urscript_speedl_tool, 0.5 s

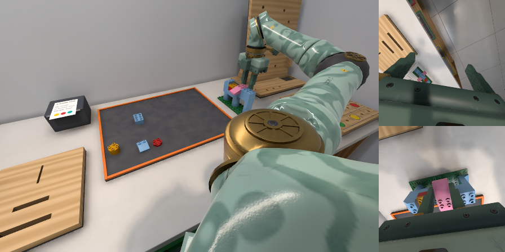R 239 289 613, 1 100 0, 43 0 -90, 31. L -347 153 -94, 0 100 1, -29 0 -96, 110. Base. Head -73 39. Camera 389, 0 63 77, 100 0 0

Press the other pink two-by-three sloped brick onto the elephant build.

speedl(in_tool([-0.003, 0.004, 0.006, 0.00, 0.00, 0.00]), a=5) # right
rq_move(207) # right
speedl(in_tool([0.000, 0.000, 0.000, 0.00, 0.00, 0.00]), a=5) # left
rq_move(0) # left
set_base([0.000, 0.000, 0.000])
set_head([0.00, 0.00])
